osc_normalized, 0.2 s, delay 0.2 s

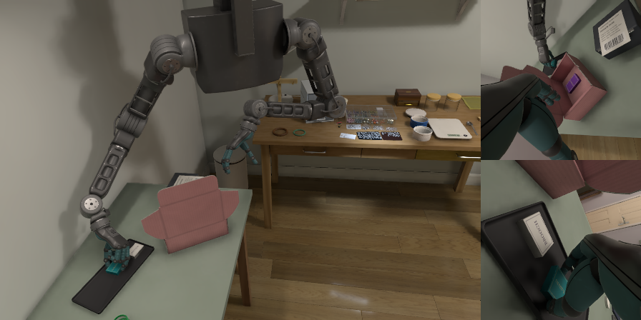R 320 -581 18, 43 -30 -85, 57 82 0, 26, tips 15 17 124, 15 72 125, 6 43 71, -10 40 63. L 181 -68 203, 42 5 -91, -8 100 2, 96, tips 15 12 123, 21 -106 124, 4 -106 125, -13 -107 122. Base. Camera 1186 -341 925, -80 22 -55, 31 95 -7

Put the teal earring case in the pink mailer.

[0.000, -0.001, 0.032, 0.000, 0.000, 0.000, 0.78, -0.002, 0.006, 0.001, 0.001, -0.007, -0.001, 0.000, 0.000, -0.008, 0.000, 0.007, -0.014, 0.000, 0.000, 0.000, 0.000, 0.000, 0.000, -1.00, 0.000, 0.000, 0.000, 0.000, 0.000, 0.000, 0.000, 0.000, 0.000, 0.000, 0.000, 0.000, 0.000, 0.000, 0.000]
